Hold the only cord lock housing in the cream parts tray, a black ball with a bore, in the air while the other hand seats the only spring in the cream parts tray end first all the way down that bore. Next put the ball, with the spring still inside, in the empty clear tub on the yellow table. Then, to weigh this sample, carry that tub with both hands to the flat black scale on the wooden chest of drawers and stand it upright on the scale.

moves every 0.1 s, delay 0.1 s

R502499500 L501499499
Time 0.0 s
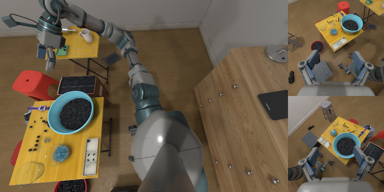C569 R402591317454564438429516569096e477613375 L456592170436566539554502584096e511612096 E398569

R501503499e501501501 L501503499e498504501
R500511499e500508501 L500511499e495512500
R500520499500500499500e497519500 L499519499500500499500e492521499
R500524499e492529498 L498523499e493524499
R501522499e490531497 L500521500e499522498
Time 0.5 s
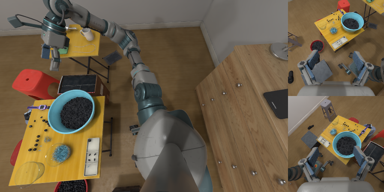C569 R407592318454564438430516569096e481613376 L461593171437567539554502584096e515612096 E398569

R504516500e492525498 L504516500e500518498
R505508500500500501500e497513500 L505508500500500501500e494513499
R504500500e501502502 Le490508500
Re500497501 L502498499
hold
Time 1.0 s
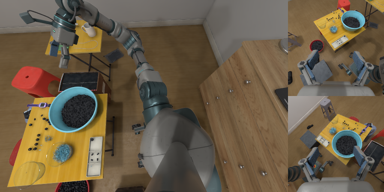C569 R416589320454564438430516569096e487615377 L469591173437567539554502584096e521611097 E399569

L502499500
hold
E504499
R501499499 E518497
E543493
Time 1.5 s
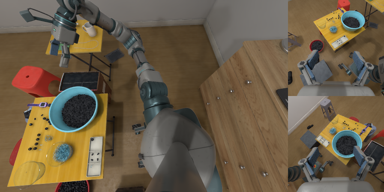C569 R417589321453564439430516570096e488615377 L469590173437567540555502584096e519611097 E399569

E572488
E602483
E627479
E647475
E660473
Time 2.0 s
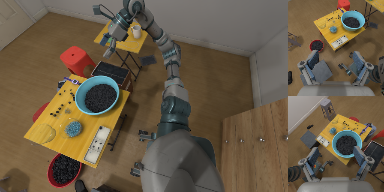C564 R465590349430564467470516594096e554616367 L445592194462567564587502550096e455612104 E426564

E666472
E665472
E656473
E641476
E619480
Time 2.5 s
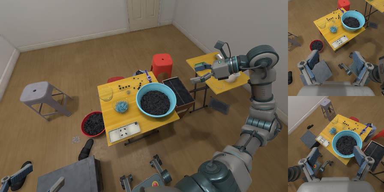C556 R568593333430564532553516584096e639619277 L436594249525567570594502465096e373615184 E476556

E592485
E560490
hold
hold
hold
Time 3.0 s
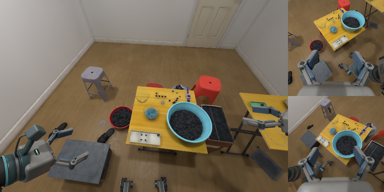C552 R603594298448564557581516556096e646620218 L449596273550567555572502431096e365616238 E500552

hold
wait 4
Re499502505
Re498506509
R499499499500500500460 L499499499500500500460
R498505501498500500460 L499500502499498500460
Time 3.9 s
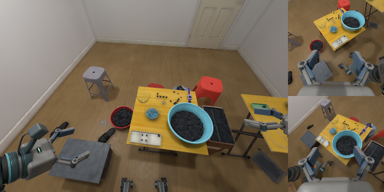C552 R604594298449564558582516555096e645622219 L449596274551567554572502430096e365616239 E500552

R495512505496501502460 L500502506497496499460
R491524511491502505460 L502506513494492499460
R488535517487502507469 L504510518491488500473
R484541519485502507500e500498504 L506513522490486500500
R481544519484502506500e497505515 L508516525489485499500
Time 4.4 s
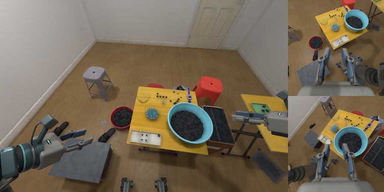C552 R600605303446567550581528551032e645623220 L450599280545571554579496439032e368615245 E500552

R477545518484502505500e493517525 L511520526489485499500
R473544516484502505500e489525531 L513522525489484500500e516497523
R470543514485501503500 L515527524489484500500e514496519
R468542512486500501500 L516532524490484500500e517502521
R465541510486499500500 L517537523490484500500e520508523
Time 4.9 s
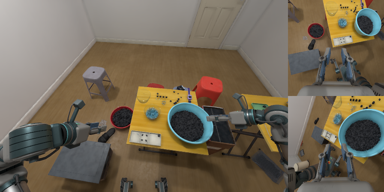C552 R587630312440574530579549537032e641631232 L457611293531582548593485466032e376614258 E500552

R463539509487499499500 L518539521490484500500e517505519
R460537506488499497500 L518541517491484500500e517506517
R459536503488498496500 L517544513491484500500e520513518
R458537501489498494500 L516547510490484500500e519519517
R458536500490497493500 L515547508490484500500
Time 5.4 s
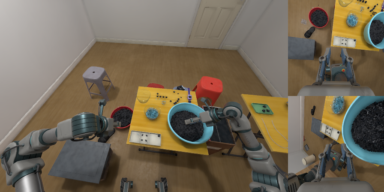C552 R567652317443581509580554526032e630643248 L466633304517591539598483499032e386617268 E500552

R458534497492496491500 L513546504491483500500
R458534496493495489500 L511546502492483500500
R459536495495494487500 L509545500492483500500
R461536495497492486500 L508543499492483500500
R466535496500491485500 L507541500492483500500
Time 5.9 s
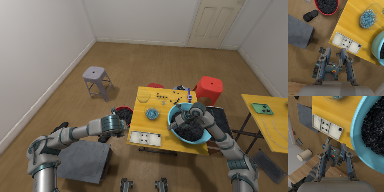C552 R545672315459591492587542525032e615650262 L474659307506597525594486532032e396629274 E500552

R473534497502490485500 L507540502492483500500
R481534499504490485500 L507539507493483500500
R486533500507489486500 L508539512493483500500
R491533501508489488500 L508539514493483500500
R495532502508489490500 L508539514494483499500
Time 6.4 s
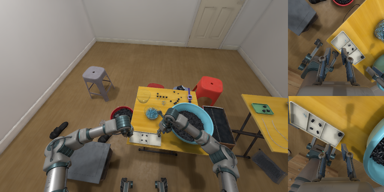C552 R531692314488599491589515543032e600654271 L478681311500599511578493562032e404641276 E500552

R498524501507492492500 L506538513495483499500
R499514500505495495500 L503535511496484499500
R499506499502497498500 L502526507498487499500
L501516504499492499500
L501506502500496499500
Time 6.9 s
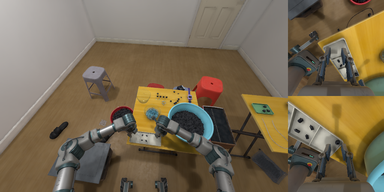C552 R530704315501600500583499555032e596657271 L481701317499600501556500583032e412650276 E500552

hold
hold
hold
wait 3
R500498499 L499497499
R500497499
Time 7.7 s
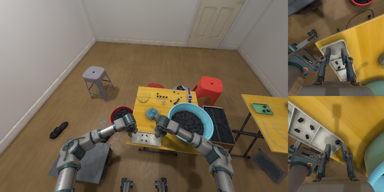C552 R530704315501600500583500556032e596657271 L481703318500600501553499585032e412651275 E500552

L500497499
hold
hold
R501501500500502500492 L503503499500500500492
R502503500500503500500 L505507500500499500500
R503506501500505500500 L506509500
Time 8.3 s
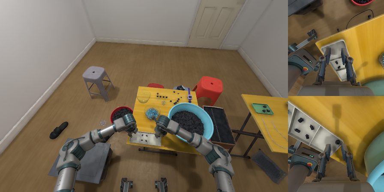C552 R530704315501600500584500555032e597657271 L482703318500600501553499585031e413651276 E500552

R503507501501507500500 L505509500501499500500
R502507501501505500500 L503508499
R501505500500502500500 L501506499
R500504500 L500505499
R500503499 L500505499
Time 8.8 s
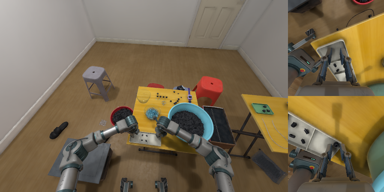C552 R531708316500600500588500548024e597658270 L484709318500600501552499586024e415654275 E500552

R498501498 L500503498
R496499497 L501500497
R494498496 L501498496
R494499496 L501498496
R494499496 L501498496
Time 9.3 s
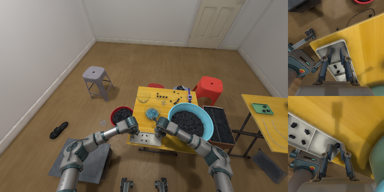C552 R530709315500600500588500548024e596659270 L484710317500600501552499586024e415655275 E500552

R494498496 L501499496
R494498496 L501499496
R495498497 L501498496e500498501
R498496498500501500500 L501498496
R500494499500502501500 L501498496
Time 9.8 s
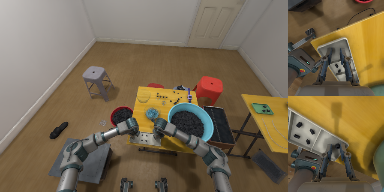C552 R527709314500600500588500548024e594660271 L485711316500600501552499586024e415655275 E500552

R501494499500505501500 L501498496
R501497498500508500506 L501498497
R501498497500510499500 L501495499
R500498497500511500500 L501492500
R500498498500508500500 L501490502
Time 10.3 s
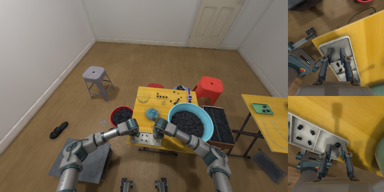C552 R527708313500600500593500537030e594660270 L485710314500600501552499586024e415654275 E500552

R500498498500507500500 L503492504500500500516
R500498499500514500500 L505495506500501500500
R500499499500523500500 L507497506
R500499499500532500500 L507498506
R500498499500537500500 L506498505
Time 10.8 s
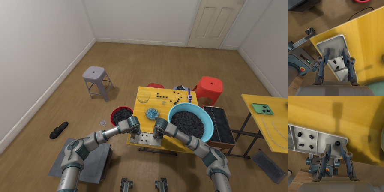C552 R527707313500600500599500512030e594662269 L487707317500600501553499585040e417653277 E500552

R500498499500536499500e495506498 L503498503
R499499499500530499500e497500501
R500499499501518500500
R500498499
R500498499500501500500
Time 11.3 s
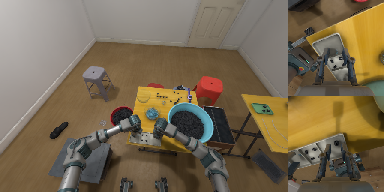C552 R527707313500600500591500457030e593665268 L489707319500600501553499585040e419653277 E500552

hold
hold
hold
R500499499500497500493 L500499499500498500472
R500499499500494500500 L499499500500495499500
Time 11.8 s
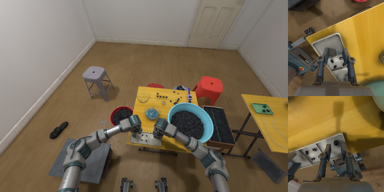C552 R527707313500600500590500457029e593665268 L489707319500600501552499585040e419653277 E500552

R501499499500490500500 L499499501500492499500
R501499498500486500500 L499500501500490500500
R501499498500487500500 L499501500500492500500
R501499499500490500500 L499502500501495500500
R501501499500494500500 L499504500
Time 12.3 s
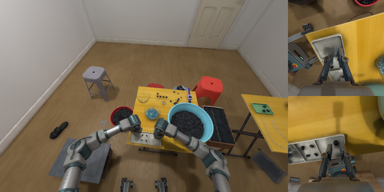C552 R527708312500600500597500476023e594663268 L488708320501600501540499592012e419654277 E500552

R500503499 L500505499
R500505499 L500505499
R500505499 L500504499
R500505499 L500502499
R500504499
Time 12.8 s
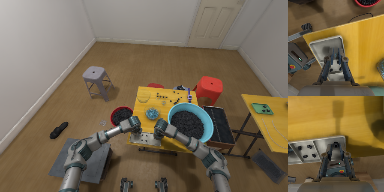C552 R528711312500600500598500480023e594664268 L489711320501600502539498592012e419655276 E500552

hold
hold
R500498499501500500477 L499499499500500500488
hold
R500499499
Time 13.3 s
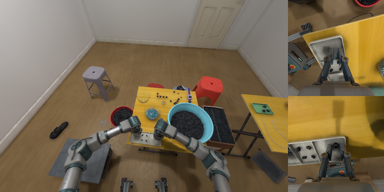C552 R528712312500600501598500480019e594664268 L488711320501600501539498592009e419655276 E500552

hold
hold
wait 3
R500495500 L500491500
R500489500 L499482501
R499480501 L497472502503503500500
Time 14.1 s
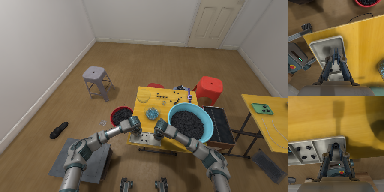C552 R528711312500600501598500480017e594664267 L488710320501600502539498592005e419655276 E500552

R499473502501499500500 L496467502506506500500
R498472503504497502500 L495468504509510500500
R498474504508495505500 L495473505511512500500
R498476506511494506500 L495475505512513500500
R497477507511494506500 L494475506512514499500
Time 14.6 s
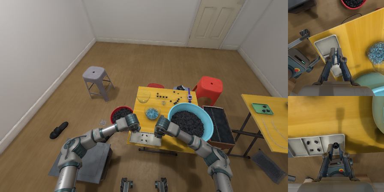C552 R527699314496600507599505484017e597660269 L486695322502599514551487585005e414649277 E500552

R496479508511494506500 L493476507513514499500
R496480508511494506500 L493477508513513500500
R497481509511494506500 L493478508513513500500
R496482509511494507500 L493478508513514499500
R495483510511494507500 L493478508513514499500
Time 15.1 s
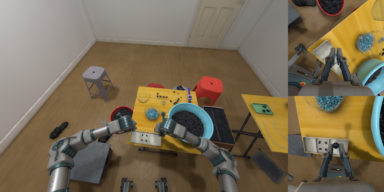C552 R525688319483595526598518498017e602657268 L483683326509593536570469564005e404643275 E500552

R494484510511493506500 L493479508513513500500e482490492
R494485510511494506500 L493481508513513500500
R494486510511494506500 L494481508513513499500
R493487510511494506500 L495482508513514499500
R493488510511494507500 L495483508513514500500
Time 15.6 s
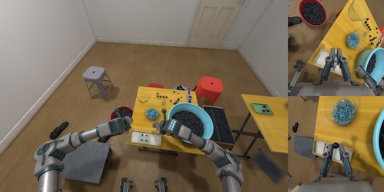C552 R522681325468585541595528514017e607657265 L479673331521582554583456535005e394639270 E500552

R492489510511494507500 L496484509513513500500
R491489510511494506500 L497484509513513499500
R491490509511494506500 L498486508513514499500
R490491508512494507500 L499487507513514499500
R489492507512494507500 L501487505513513499500
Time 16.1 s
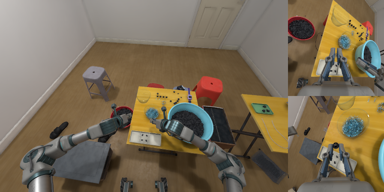C552 R518675330454571553589535531017e609659262 L478665336537567564587451501005e386637264 E500552

R489493507511494506500 L502488504513513500500e491497492
R488494507511494506500 L504490504513514500500e493497494
R488494506511494507500 L505491504513514499500e494499494
R487495504511494507500 L507492503513513499500e496500496
R486495503511494506500 L509493502513513499500
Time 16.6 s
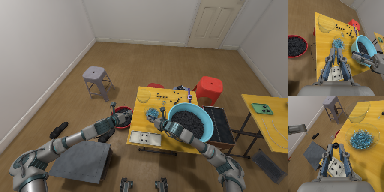C552 R511672334439553559580537548017e609663259 L479660338554551567583454468005e381635259 E500552

R486497502510495505500 L511494501512513500500
R489497501508496505500 L510495500511512500500
R493497499506497504500 L508496500509509500500
R495498499504498502500 L506497500506506499500
R498498500502499501500e500497502
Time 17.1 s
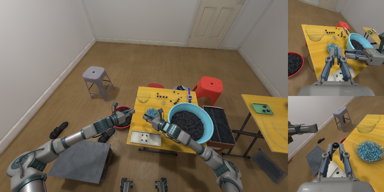C552 R505671335430537561571535561017e607667257 L484657339569536563573464442005e381635258 E500552

hold
hold
R500499498
hold
hold
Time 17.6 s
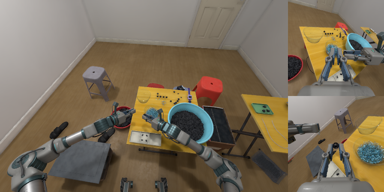C552 R504671336429535561570535562017e607666257 L485658340570535562571464439005e381635259 E500552

hold
hold
hold
L502499498
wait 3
L506499499
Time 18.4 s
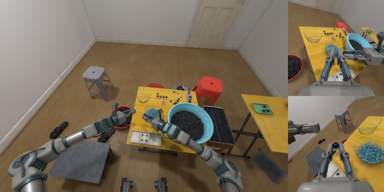C552 R504671336429536561570535562017e607666257 L485658339570535562571464439005e381635259 E500552

L513500500
L519501501
L522501501
L524500502
L524500502e519507515
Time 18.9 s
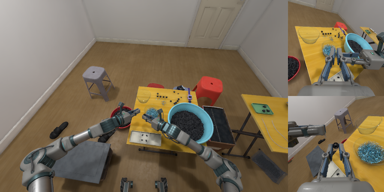C552 R504671336429536561571535562017e607666257 L494659340571535562571464439005e386639263 E500552

L521501501
L517502499
L510503497
L504503496
hold
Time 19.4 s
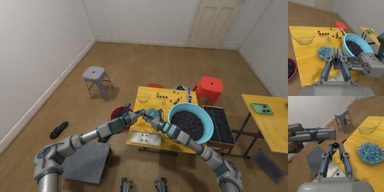C552 R504671336429535561570535562017e607666257 L502660340570535562571464439005e393644267 E500552

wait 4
L500499499
hold
L499499499
hold
hold
hold
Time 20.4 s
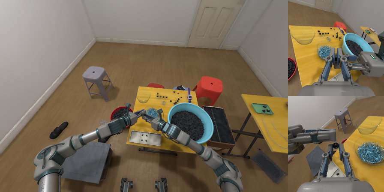C552 R504671336429535561570535562017e607666257 L502661340570535562571464439005e393644267 E500552

L500500499
L500501498
L500502498
L500502497
L500502497
L500502497
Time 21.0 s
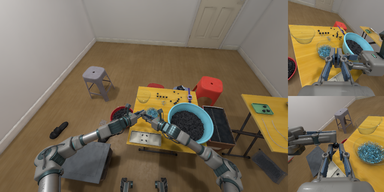C552 R504671336429535561570535562017e607666257 L502662340570535562571464439005e393645266 E500552

L500502497
L500502497500500501510
hold
hold
hold
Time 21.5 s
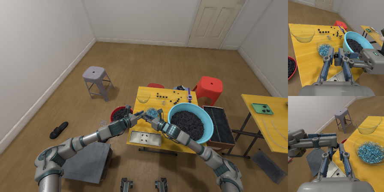C552 R504671336429535561570535562017e607666257 L502664339570535562571465439016e393646266 E500552

hold
hold
L500498499498501501510
L500498499496502503500
L500497500493504506500
L501496501490505509500
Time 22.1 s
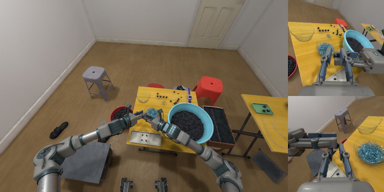C552 R504671336429535561570535562017e607666257 L502664339570542557571465439026e393640269 E500552

L502496501488506511500e509455520
L502497501487507511500
L501497501486507511500
L502498500486507511500
L502498500486507512500
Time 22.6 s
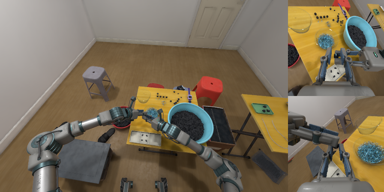C552 R504671336429535561571535562017e607666257 L502663340565565539571465439026e397624276 E500552

L502497500486507512500
L502497500486506511500
L502497500487506511500
L502497501487507512500
L502497501487507512500
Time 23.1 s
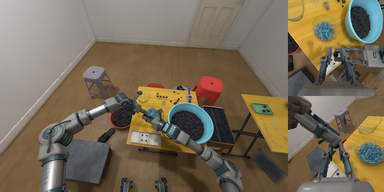C552 R504671335429536561571535562017e607666257 L503663341552584512571465439026e410617283 E500552

L502498500487506511500
L501497500489505510500
L500498500492504507500
L500498500495503505500
hold
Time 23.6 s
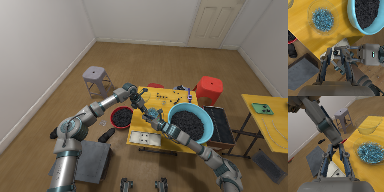C552 R504671335429535561570535562017e607666257 L503662342537592489571464439026e427613289 E500552

hold
hold
hold
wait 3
L498498498
hold
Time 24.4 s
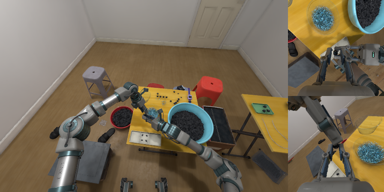C552 R504671335429535561570535562017e607666256 L504662342535593488571465439026e429612289 E500552

L499498499
hold
hold
L499500497500500500496
L499503496
L499504496
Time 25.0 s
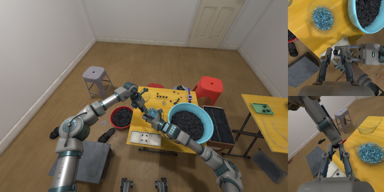C552 R504671335429535561570535562017e607666256 L503662342535593488571465439025e429613289 E500552

L499504496
L500504496
L500503496
L499501497
hold
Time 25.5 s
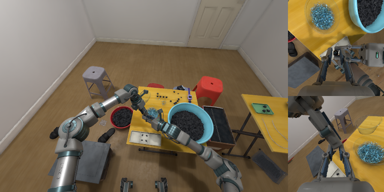C552 R504671335429535561570535562017e607666256 L504665340535593488571465439022e428614289 E500552

hold
L500498499500500500486
hold
hold
hold
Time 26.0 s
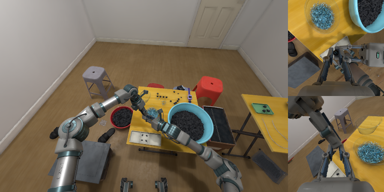C552 R504671335429535561570535562017e607666256 L503665340535593488571465439015e427614289 E500552

hold
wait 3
R499499499500500500512
hold
hold
R500498499
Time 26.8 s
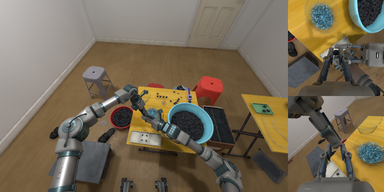C552 R504671335429535561570535562029e607666256 L503665340535593488571465439015e427614289 E500552

hold
hold
R501498497
R505499492
R509499488500500500492
R511499487499501499500
